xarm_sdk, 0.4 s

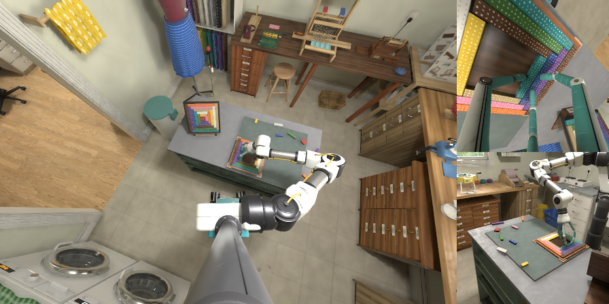R 455 -122 44, 12 36 -93, 31 87 38, 37, tips 0 -25 200, 22 12 199, -22 13 200. Base. Camera 32 -10 1165, 36 0 -93, -1 -100 0
arm.set_servo_cartesian([455.1, -122.1, 44.2, 158.0, -0.6, 160.5])
arm.set_gripper_position(181)
arm.move_thumb(0.0, -25.1, 199.6)
arm.move_index(21.6, 12.3, 199.2)
arm.move_middle(-21.8, 12.6, 199.7)
base.move(0.0, 0.0, 0.0)

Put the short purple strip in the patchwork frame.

arm.set_servo_cartesian([455.3, -180.0, 62.7, 160.1, -0.3, 159.4])
arm.set_gripper_position(183)
arm.move_thumb(0.0, -24.4, 199.5)
arm.move_index(21.3, 12.3, 199.3)
arm.move_middle(-21.3, 12.5, 199.6)
base.move(0.1, 0.1, 0.0)
